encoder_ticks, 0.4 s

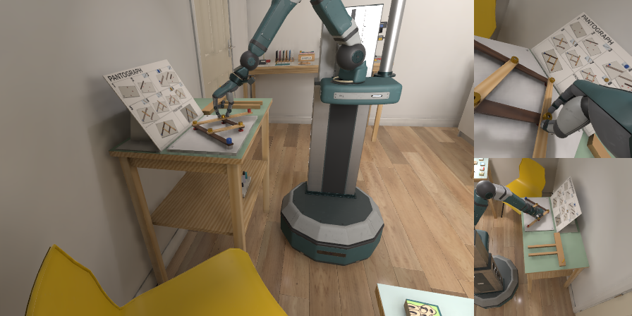R joints 66 28 116 -5 0, 295 -503 854, 2 -6 -100, 40 -91 6, 9, tips 16 30 124, 15 63 126, 6 44 70. Torso joints 556. Base. Camera 1284 -164 1174, -85 -25 -46, -25 97 -7
2805,2368,3371,1992,2047,9,16,30,124,15,63,126,6,44,70,556,0,0,2048

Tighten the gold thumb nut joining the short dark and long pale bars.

2804,2369,3371,1990,2047,0,3,37,124,27,56,125,6,44,70,556,0,0,2048
